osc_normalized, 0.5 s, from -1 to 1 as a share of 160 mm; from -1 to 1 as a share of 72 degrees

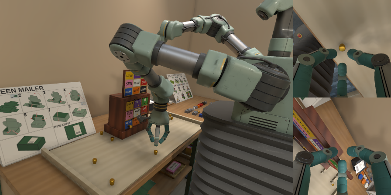R 614 -27 386, 65 0 -76, 38 -87 32, 21, tips 0 -18 146, 17 9 146, -16 9 147. L 386 98 77, 0 -1 -100, 100 -1 0, 24, tips 0 20 147, 17 -10 146, -17 -10 146. Base. Camera 15 739 456, 56 -80 -24, -80 -59 9

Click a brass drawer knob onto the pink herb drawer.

[0.000, 0.003, 0.000, 0.000, 0.000, 0.000, 0.56, 0.000, -0.009, 0.005, 0.000, 0.000, 0.000, 0.000, 0.000, 0.000, -0.001, 0.000, -0.023, 0.005, -0.003, 0.003, 0.66, 0.000, 0.000, 0.000, 0.000, 0.000, 0.000, 0.000, 0.000, 0.000, 0.000, 0.000, 0.000]
